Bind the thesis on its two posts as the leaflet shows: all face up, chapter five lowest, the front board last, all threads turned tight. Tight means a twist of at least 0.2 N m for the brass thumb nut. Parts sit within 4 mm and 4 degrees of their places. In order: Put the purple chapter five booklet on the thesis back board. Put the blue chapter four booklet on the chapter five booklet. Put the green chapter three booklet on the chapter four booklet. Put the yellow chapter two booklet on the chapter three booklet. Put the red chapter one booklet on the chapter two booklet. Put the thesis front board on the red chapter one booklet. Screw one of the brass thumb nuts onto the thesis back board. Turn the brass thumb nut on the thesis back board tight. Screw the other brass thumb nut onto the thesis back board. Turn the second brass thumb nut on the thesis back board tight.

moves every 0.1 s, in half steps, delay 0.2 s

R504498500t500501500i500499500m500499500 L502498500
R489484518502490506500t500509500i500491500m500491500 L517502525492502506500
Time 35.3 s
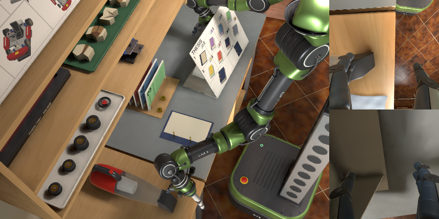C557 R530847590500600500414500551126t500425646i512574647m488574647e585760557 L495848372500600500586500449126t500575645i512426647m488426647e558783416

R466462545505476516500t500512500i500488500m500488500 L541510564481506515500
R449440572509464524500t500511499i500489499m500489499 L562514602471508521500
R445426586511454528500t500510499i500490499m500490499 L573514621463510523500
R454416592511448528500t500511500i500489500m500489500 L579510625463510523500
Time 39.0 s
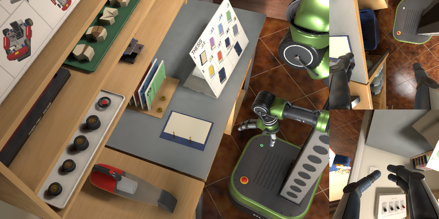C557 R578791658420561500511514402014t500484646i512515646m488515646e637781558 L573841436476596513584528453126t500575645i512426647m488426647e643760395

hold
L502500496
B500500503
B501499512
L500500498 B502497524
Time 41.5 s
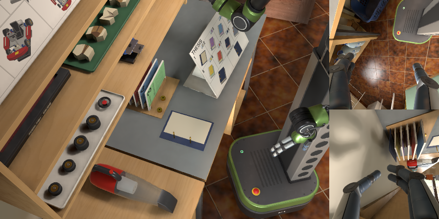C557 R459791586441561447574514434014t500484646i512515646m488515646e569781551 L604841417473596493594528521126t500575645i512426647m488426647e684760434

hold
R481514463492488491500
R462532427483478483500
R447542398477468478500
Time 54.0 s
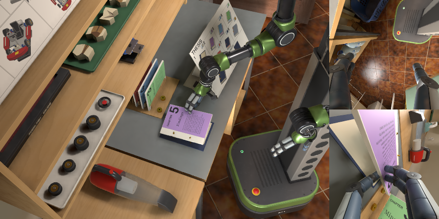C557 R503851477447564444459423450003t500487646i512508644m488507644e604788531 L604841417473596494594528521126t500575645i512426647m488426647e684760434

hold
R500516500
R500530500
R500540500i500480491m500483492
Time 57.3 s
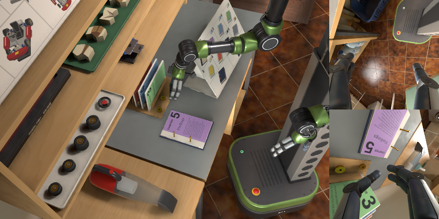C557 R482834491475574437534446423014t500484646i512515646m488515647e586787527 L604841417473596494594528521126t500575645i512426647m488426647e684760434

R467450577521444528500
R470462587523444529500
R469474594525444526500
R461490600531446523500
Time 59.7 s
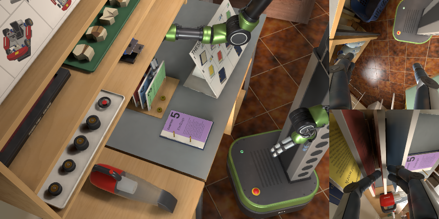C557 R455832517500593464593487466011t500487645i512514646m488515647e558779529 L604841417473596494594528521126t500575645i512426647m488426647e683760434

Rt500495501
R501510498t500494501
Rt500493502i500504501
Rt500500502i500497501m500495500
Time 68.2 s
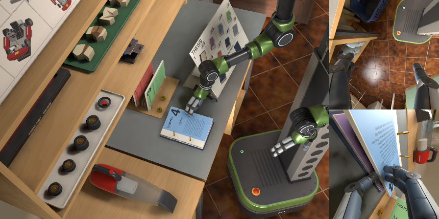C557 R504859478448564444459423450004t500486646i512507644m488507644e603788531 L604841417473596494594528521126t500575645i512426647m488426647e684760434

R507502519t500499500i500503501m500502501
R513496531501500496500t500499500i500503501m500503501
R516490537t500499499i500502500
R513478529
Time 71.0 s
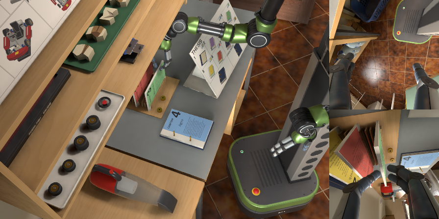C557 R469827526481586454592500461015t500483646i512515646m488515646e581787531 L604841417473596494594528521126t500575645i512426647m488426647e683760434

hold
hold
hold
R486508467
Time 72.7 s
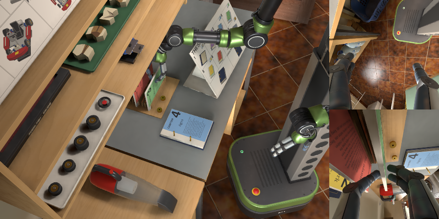C557 R463834514481587454592500461013t500484646i512515646m488515646e577786529 L604841417473596494594528521126t500575645i512426647m488426647e684760434

Rt500506500i500495500m500495500
Rt500501500i500495500m500495500
Rt500507497i500495498m500495498
Rt500519489i500487493m500487493
Rt500529481i500479488m500480488
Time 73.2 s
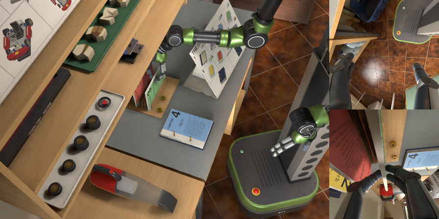C557 R463834514481587454592500461004t500488646i512510647m488510647e577786529 L604841417473596494594528521126t500575645i512426647m488426647e684760434

Rt500530480i500477487m500477487
Rt500528482
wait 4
R502496501
hold
hold
R500482497
R498464490
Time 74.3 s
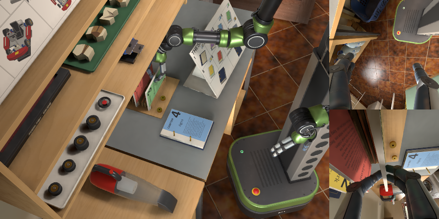C557 R463834514481587454592500462001t500491644i512510646m488510646e577786529 L604841417473596494594528521126t500575645i512426647m488426647e684760434

R490446474
R488438459498502499500
R505442447488514495500
R527456442475526490500
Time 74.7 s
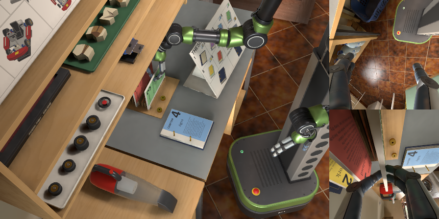C557 R462828511481587454592500461001t500491644i512509646m488510646e575785529 L604841417473596494594528521126t500575645i512426647m488426647e684760434

R544472441463536488500
R551482441459540487500
R550488443458542488500
R550494443458542488500
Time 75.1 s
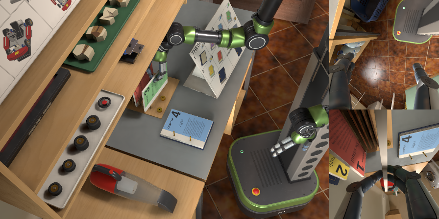C557 R466822502478581445585489449001t500491644i512510646m488510646e580786527 L604841417473596494594528521126t500575645i512426647m488426647e683760434

R549498444458542488500
R549500444458542488500
R548502449458542488500t500527484i500476487
R549500450456542487500
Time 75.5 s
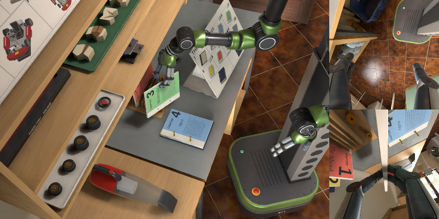C557 R474820492468568434569469435001t500491644i512510646m488510646e590788528 L604841417473596494594528521126t500575645i512426647m488426647e683760434

R551502454456542487500
R551502457456540487500
R552504460456540487500
R552504463456540487500
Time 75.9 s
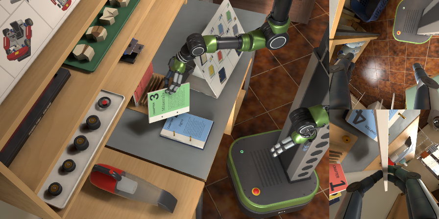C557 R482821483456554428549448430001t500491644i512510646m488510646e601788529 L604841417473596494594528521126t500575645i512426647m488426647e683760434

R552508465456540487500
R551510467455540489500
R548518470453540487500
R549530473455540486500m500475487
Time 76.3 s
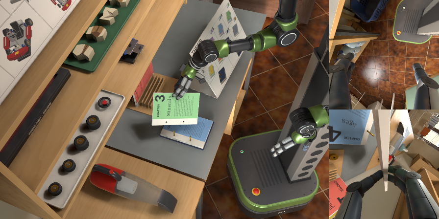C557 R491821477442540429529428437001t500491644i512510646m488510646e611787533 L604841417473596494594528521126t500575645i512426647m488426647e683760434

R550550474459540484500
R546562476463540482500
R534552484475528487500
R518528491485516493500
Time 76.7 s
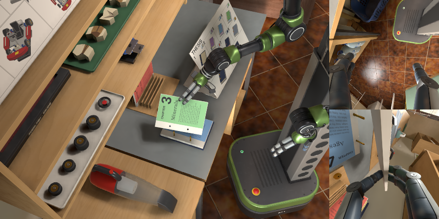C557 R498827473429529436508413452001t500492644i512510646m488510646e616785539 L604841417473596494594528521126t500575645i512426647m488426647e684760434

hold
hold
Rt500526485m500474486
hold
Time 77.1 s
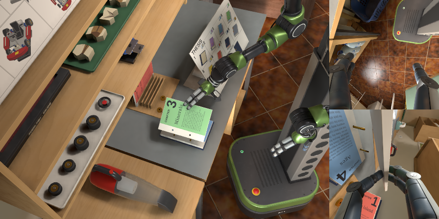C557 R501832471424527441500409459001t500492644i512509646m488510646e617785540 L604841417473596494594528521126t500575645i512426647m488426647e684760434

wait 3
R498500499
hold
hold
R500500500
hold
hold
R502512504494502498500
R504524508491506495500
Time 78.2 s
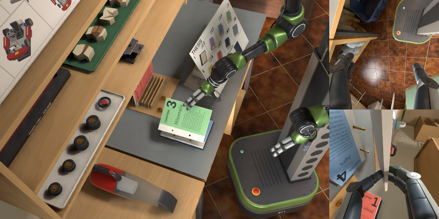C557 R501832471424527440500409459001t500492644i512509646m488510646e616785540 L604841417473596494594528521126t500575645i512426647m488426647e684760434

R507534511489508491500
R507536511488508490500
R507534511489506491500
R504528508492506494500t500525486i500475486m500474485
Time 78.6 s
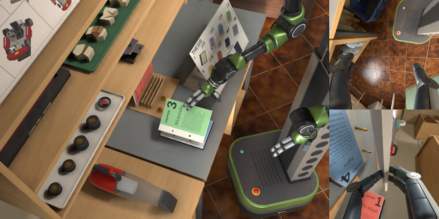C557 R502836472423527442496407463001t500492644i512509646m488510646e617785540 L604841417473596494594528521126t500575645i512426647m488426647e684760434

R505522509494504495500
R505516509495502496500
R505516512497502495500
R505514512497502495500
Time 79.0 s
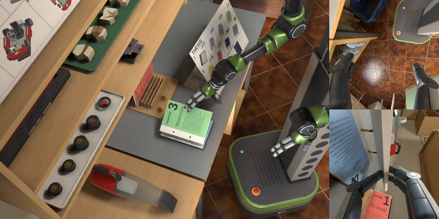C557 R502841474423527443491406468001t500491644i512509646m488510646e617785539 L604841417473596494594528521126t500575645i512426647m488426647e684760434

R505514512497502495500
R505516512496502492500
R505516509500504487500
R504514508505506481500
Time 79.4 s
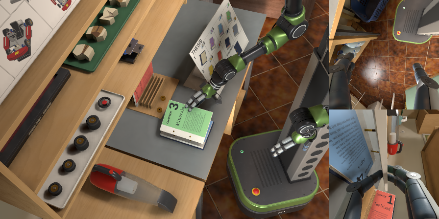C557 R503844476423528443488406470001t500491644i512509646m488510646e617785539 L604841417473596494594528521126t500575645i512426647m488426647e684760434

R503512505509506476500
R502510504512506473500
R500514503513504472500
R499518502511504471500t500528484i500477488m500476487
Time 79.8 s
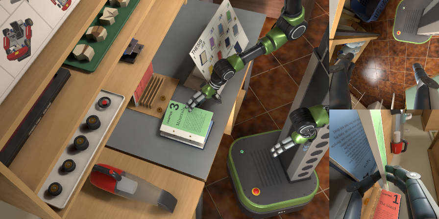C557 R504847477425538446477408467001t500490645i512508645m488509645e615786538 L604841417473596494594528521126t500575645i512426647m488426647e684760434

R499522502511504471500
R497522500512504473500
R498516499508502481500i500479489m500479489
hold
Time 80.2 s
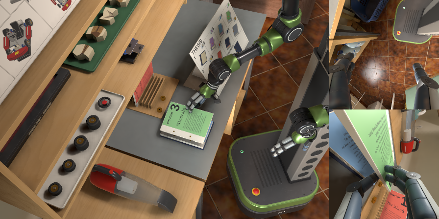C557 R504850477431553451462416462002t500488646i512508645m488508644e610787535 L604841417473596494594528521126t500575645i512426647m488426647e683760434

Rt500530481
hold
hold
R501514498
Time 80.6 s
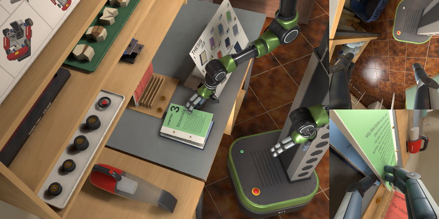C557 R504851477434558453457419461002t500488646i512508645m488507644e608787534 L604841417473596494594528521126t500575645i512426647m488426647e683760434

R501526498501500496500
R500534500
R500534500
R502526501
R500514500500500497500t500532480i500481490m500481490
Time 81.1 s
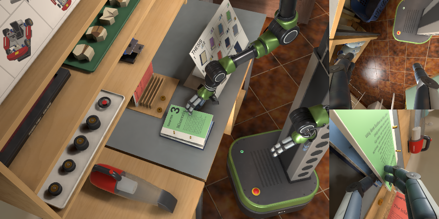C557 R504855477434559453456419461003t500487646i512507644m488507644e607787534 L604841417473596494594528521126t500575645i512426647m488426647e684760434

R500506500
hold
Rt500533480i500482491m500482492
hold
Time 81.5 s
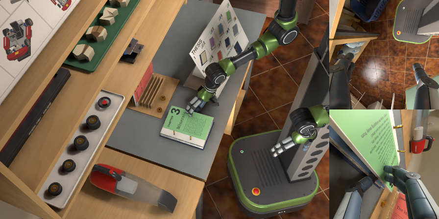C557 R504858477434558452456419461003t500486647i512507644m488507644e607787534 L604841417473596494594528521126t500575645i512426647m488426647e684760434

R500504500t500518492i500490496m500491496
Rt500499500i500499500m500499500
R502504507501500496500t500498500i500501500m500501500
R506500515t500498499i500503500m500503500
R511498527500500497500t500499499i500504500m500504500
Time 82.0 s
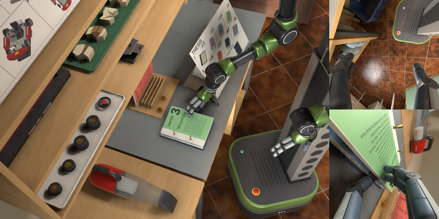C557 R504858478435559452456419461006t500484647i512507644m488507644e607787533 L604841417473596494594528521126t500575645i512426647m488426647e684760434

R516494537
R515484536i500501500m500501500
R511472525m500499500
R490460512507492504500i500502501m500500501
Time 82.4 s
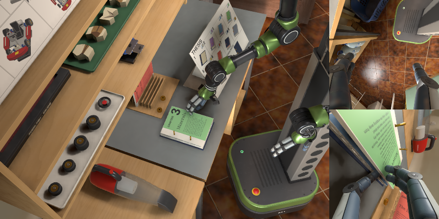C557 R506858482435560452455420461012t500482647i512510644m488511644e611787534 L604841417473596494594528521126t500575645i512426647m488426647e683760434

R456450505521478509500i500503502m500503502
R427442504531462516500t500501499i500504502m500504502
R411440507537454518500
R408442514537450518500m500502501
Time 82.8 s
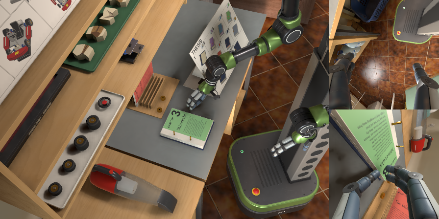C557 R503851484437561451460421453013t500482646i512512646m488512645e608787533 L604841417473596494594528521126t500575645i512426647m488426647e684760434

R410444521537450518500
R412444531536448519500i500501500
R416442539534446518500m500501500
R418442549533446520500
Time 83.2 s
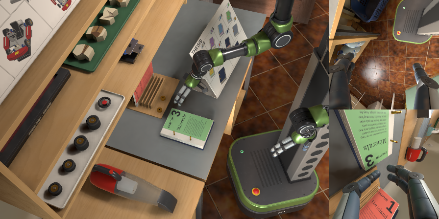C557 R488842486445565447486430430014t500483646i512514646m488514646e597788528 L604841417473596494594528521126t500575645i512426647m488426647e684760434

R422442560532446521500
R425442568531446523500
R430444577529446524500
R435446581529446524500
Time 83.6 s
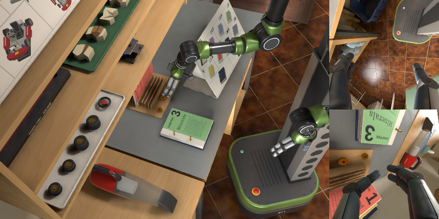C557 R474832494455569443518445419015t500483646i512515646m488515646e586787527 L604841417473596494594528521126t500575645i512426647m488426647e684760434

R440452585529446527500
R438456587531446528500
R438464587531448528500
R437472588534450525500
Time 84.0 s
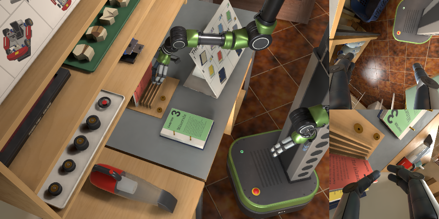C557 R463824507463572442550463422015t500483646i512515646m488515646e577786528 L604841417473596494594528521126t500575645i512426647m488426647e684760434

R434484588538450524500
R430496587541452516500
R427508585545454509500
R428516583548456498500
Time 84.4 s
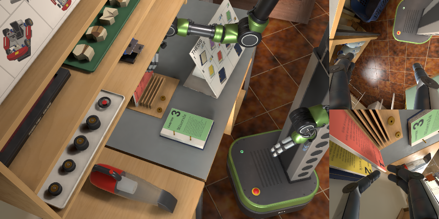C557 R451820522469578446576486436015t500483646i512515646m488515646e566783532 L604841417473596494594528521126t500575645i512426647m488426647e684760434

R433520577550458490500
R448514563541466488500
R471506538526480490500
hold
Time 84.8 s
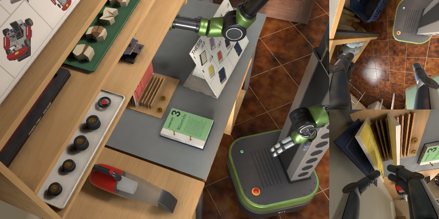C557 R439823536482591462590499456015t500483646i512515646m488515646e549774536 L604841417473596494594528521126t500575645i512426647m488426647e684760434

hold
hold
R503498497
hold
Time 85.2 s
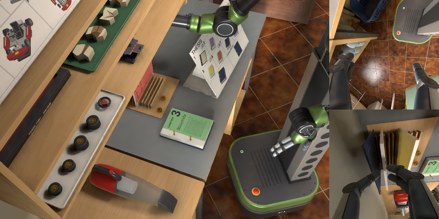C557 R437824539487594469592500462015t500483646i512515646m488515646e546773536 L604841417473596494594528521126t500575645i512426647m488426647e684759434

hold
hold
hold
hold
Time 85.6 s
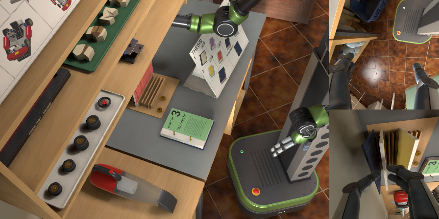C557 R437824539487594469592500461015t500483646i512515646m488515646e546773536 L604841417473596494594528521126t500575645i512426647m488426647e684760434

hold
hold
R506498499
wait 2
R503496500
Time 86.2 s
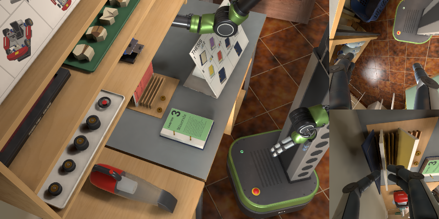C557 R437824539487594469592500461015t500483646i512515646m488515646e546773536 L604841417473596494594528521126t500575645i512426647m488426647e684760434

hold
hold
R492518470
R482534441
R478544430
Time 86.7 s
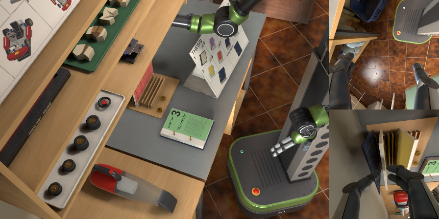C557 R437824539487594469592500461015t500483646i512515646m488515646e546773536 L604841417473596494594528521126t500575645i512426647m488426647e684760434

R479540441
R486532460
R492528475
hold
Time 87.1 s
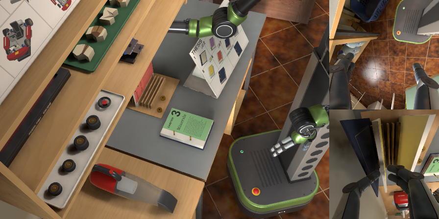C557 R433831529487594469592500461015t500483646i512515646m488515646e543771532 L604841417473596494594528521126t500575645i512426647m488426647e683760434

hold
hold
hold
R500506500t500497501
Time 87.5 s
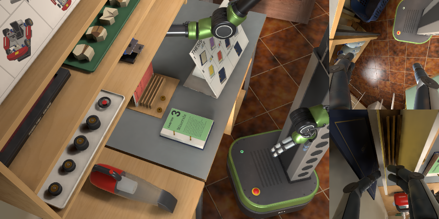C557 R433833526486594469592501461013t500485645i512515646m488515646e542770532 L604841417473596494594528521126t500575645i512426647m488426647e684760434

hold
Rt500503501i500495500m500496500
hold
Rt500504500m500496500
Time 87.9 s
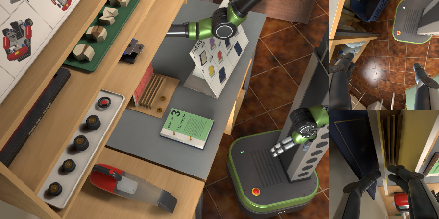C557 R433833526486594469592501461011t500486645i512514646m488515646e542771532 L604841417473596494594528521126t500575645i512426647m488426647e684760434

Rt500499500i500495500m500496500
Ri500499500m500498500
Rt500511495i500491496m500492496
Rt500523488i500483491m500484492
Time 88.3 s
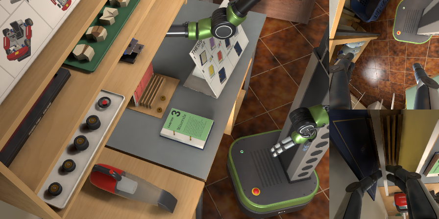C557 R433833526486594469592501461005t500488645i512510647m488511647e542771532 L604841417473596494594528521126t500575645i512426647m488426647e683760434

Rt500531481i500477487m500478488
Rt500529482
hold
Rt500527483
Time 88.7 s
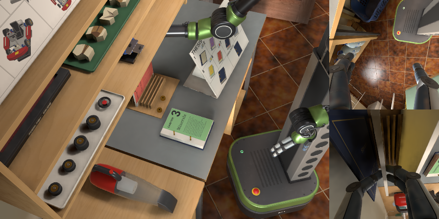C557 R433834526486594469592501461001t500491644i512509646m488510646e542770532 L604841417473596494594528521126t500575645i512426647m488426647e683760434

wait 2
R500484497
R498468490
R489446475
R485430456497500503500
R482430433486502517500t500523487i500481490m500482491
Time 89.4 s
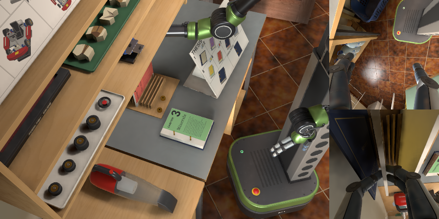C557 R432830525487594469592500461001t500491644i512509646m488510646e542770531 L604841417473596494594528521126t500575645i512426647m488426647e684760434

R482434415476506532500t500522488i500481491
R481436404464510540500t500525485i500479489m500480490
R481432398457514542500t500527483i500477487m500478488
R478432396449516536500
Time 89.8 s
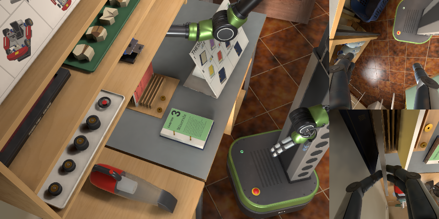C557 R428819512473587459591508458002t500491644i512510646m488510646e546773528 L604841417473596494594528521126t500575645i512426647m488426647e684759434

R476434394444516529500
R480444395442518520500
R491454399440518510500
R513474409439520499500
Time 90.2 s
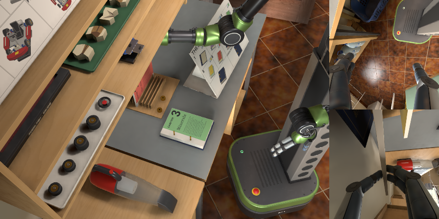C557 R424808494455565439584509447001t500491644i512509646m488510646e550776525 L604841417473596494594528521126t500575645i512426647m488426647e684760434

R534490422439520489500
R561508439443520478500
R582522451446518471500
R603534463448518465500
